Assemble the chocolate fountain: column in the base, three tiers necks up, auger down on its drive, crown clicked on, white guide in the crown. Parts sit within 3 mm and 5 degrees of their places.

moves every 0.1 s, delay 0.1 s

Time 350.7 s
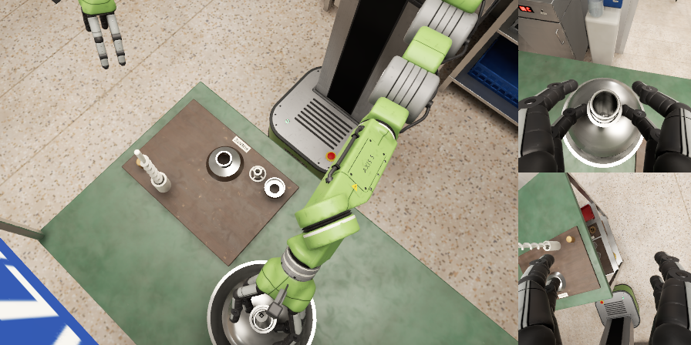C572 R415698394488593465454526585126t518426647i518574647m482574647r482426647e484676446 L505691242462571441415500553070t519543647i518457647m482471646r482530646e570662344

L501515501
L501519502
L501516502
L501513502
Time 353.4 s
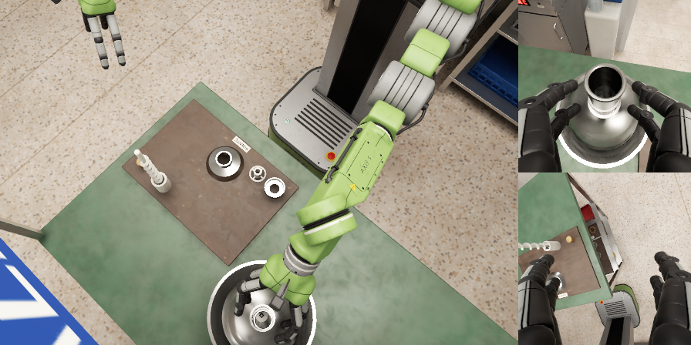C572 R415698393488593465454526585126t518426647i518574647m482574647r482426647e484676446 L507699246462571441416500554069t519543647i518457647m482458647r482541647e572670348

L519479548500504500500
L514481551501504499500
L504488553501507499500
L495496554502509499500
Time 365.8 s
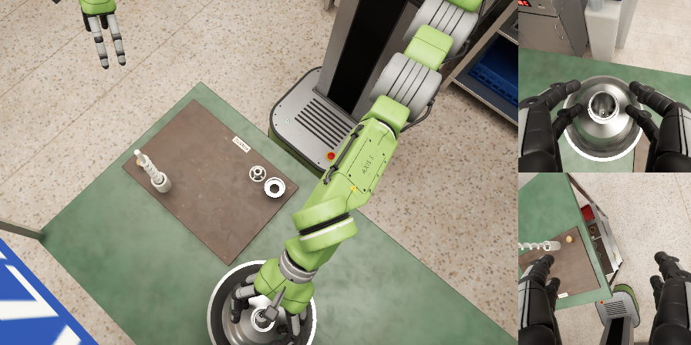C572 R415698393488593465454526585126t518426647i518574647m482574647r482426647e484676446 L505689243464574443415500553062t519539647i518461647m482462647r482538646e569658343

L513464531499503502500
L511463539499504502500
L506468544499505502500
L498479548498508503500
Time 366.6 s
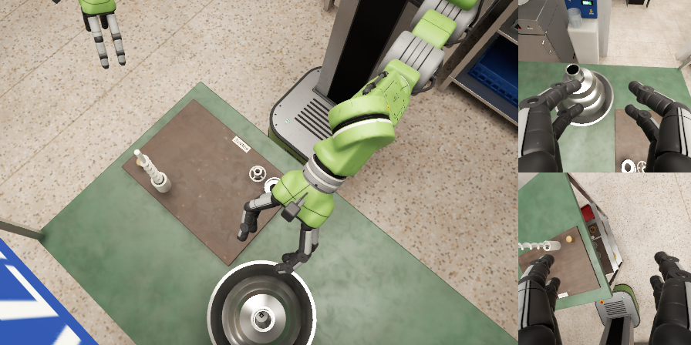C572 R415698394489593465454526585126t518426647i518574647m482574647r482426647e484676446 L507669276449566445425498567061t519538647i518461647m482462647r482538646e578669363

L472512546497509504500
L468513543497509504500
L466512541497509504500
L464512538497508504500
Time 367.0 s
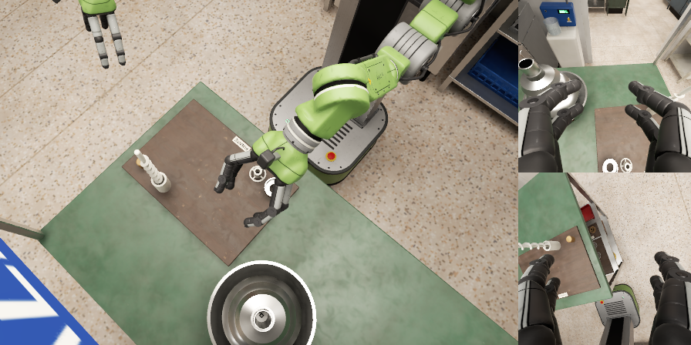C572 R415698394488593465454526585126t518426647i518574647m482574647r482426647e484676446 L494674296438560449435497576061t519539647i518461647m482462647r482538646e579678374

L463512536497508504500
L461512534497508504500
L460512533497507504500
L459511531497507504500
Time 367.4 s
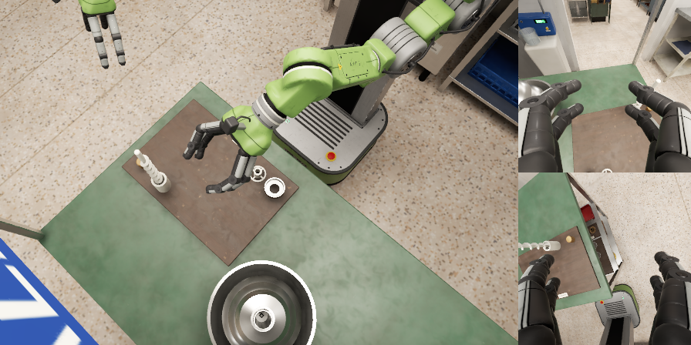C572 R415698394488593465454526585126t518426647i518574647m482574647r482426647e484676446 L477679312429554454445498583061t519539647i518461647m482462647r482538646e576683381

L458511529497507504500
L459510527497507504500
L462509524497506503500
L471506518498504503500
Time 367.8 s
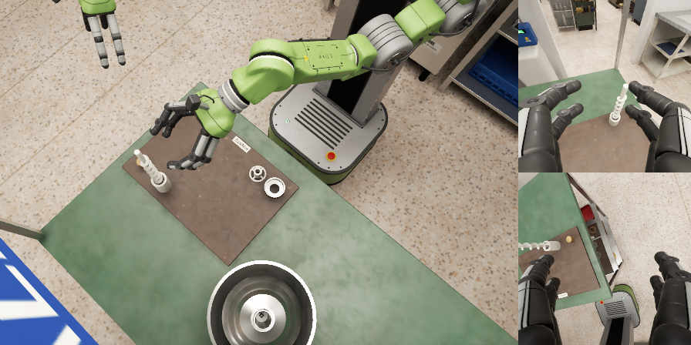C572 R415698394488593465454526585126t518426647i518574647m482574647r482426647e484676446 L459684324423548459453499588061t519538647i518461647m482462647r482538646e570684384

L481504512499503502500
L492501505
L499499501500501501500
L502499500
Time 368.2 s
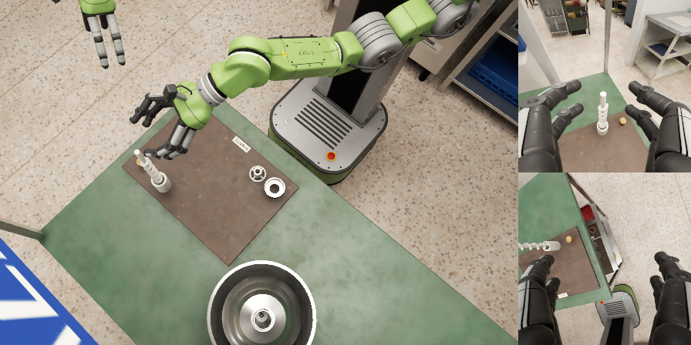C572 R415698394488593465454526585126t518426647i518574647m482574647r482426647e484676446 L449687330420546462457500590061t519539647i518461647m482462647r482538646e566684385

hold
hold
hold
L501498499
hold
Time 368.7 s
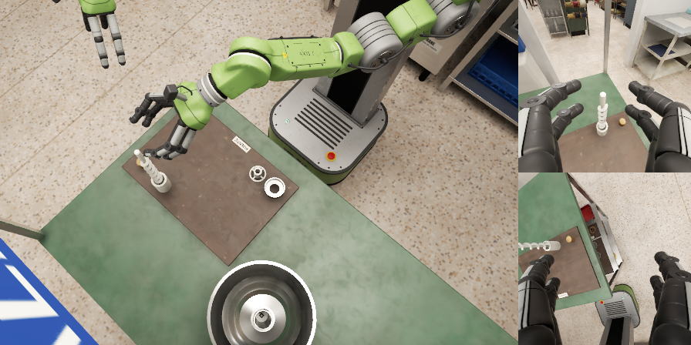C572 R415698394488593465454526585126t518426647i518574647m482574647r482426647e484676446 L449687330419545462457499590061t519539647i518461647m482462647r482538646e566684385

L502499499
hold
hold
hold
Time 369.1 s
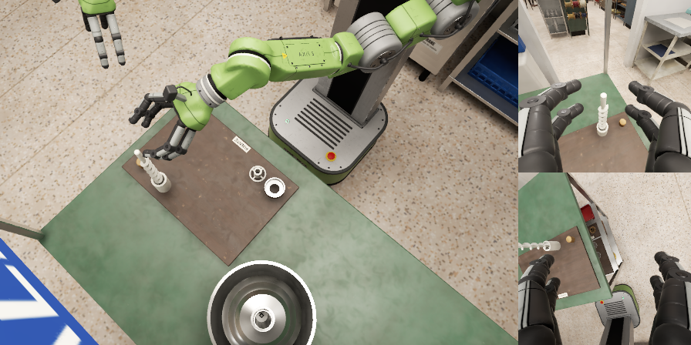C572 R415698394488593465454526585126t518426647i518574647m482574647r482426647e484676446 L449686330419545462457499590061t519539647i518461647m482462647r482538646e566684385

L499502500500497500500t500494500i500506500m500506500r500494500
L496504499500494500500t500489500i500511500m500511500r500489500
L492507498499492500500t500488500i500512500m500512500r500488500
L490509496499490500500t500497499i500505499m500505499r500496499
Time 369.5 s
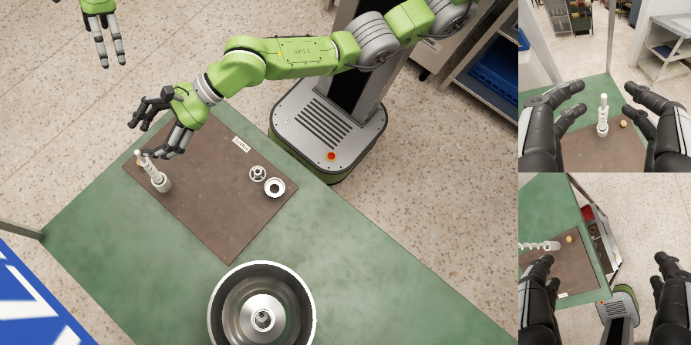C572 R415698394488593465454526585126t518426647i518574647m482574647r482426647e484676446 L447688329422546458452500588046t519531647i518468647m482469647r482531646e564684385

L488511494500492500500t500488497i500517496m500517496r500483496
L488512493t500497500i500504500m500503500r500497500
L490511493t500493499i500510498m500510498r500490498
L494508494t500502502i500496502m500495502r500504502
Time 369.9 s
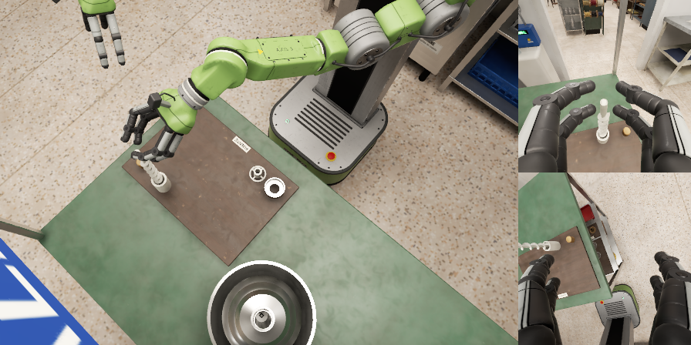C572 R415698394488593465454526585126t518426647i518574647m482574647r482426647e484676446 L441693326426546451445500583027t519522645i518479645m482480645r482520645e559682385

L498503497t500502501m500496501
hold
L502499501
L502499501500499500500
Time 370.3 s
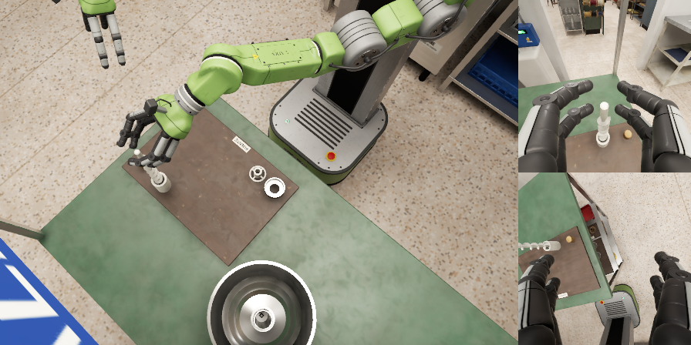C572 R415698394488593465454526585126t518426647i518574647m482574647r482426647e484676446 L440695325426546451445500583031t519524647i518477647m482477646r482523646e557682384

L502499500
hold
hold
hold
Lm500508500r500491500
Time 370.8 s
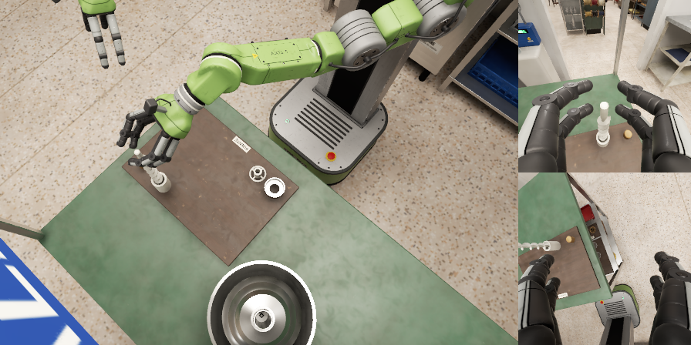C572 R415698394488593465454526585126t518426647i518574647m482574647r482426647e484676446 L440695325426546450444500583031t519524647i518476647m482476646r482523646e557682384

Lm500514495r500486495
Lm500514495r500486495
Lm500514494r500486494
Lm500513494r500487494
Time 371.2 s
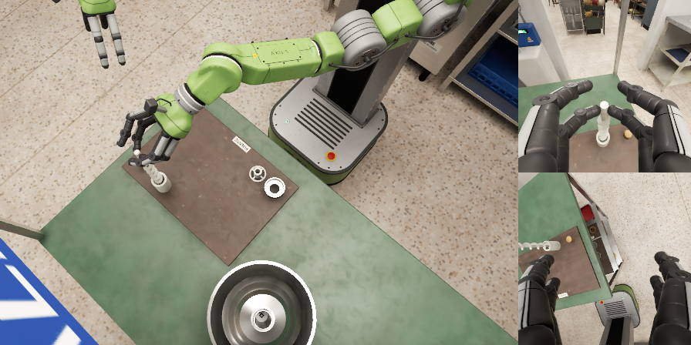C572 R415698394488593465454526585126t518426647i518574647m482574647r482426647e484676446 L440695325426546450444500583031t519524647i518476647m482488643r482511643e557682384

Lm500513494r500487494
hold
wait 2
L502490500
L502480500
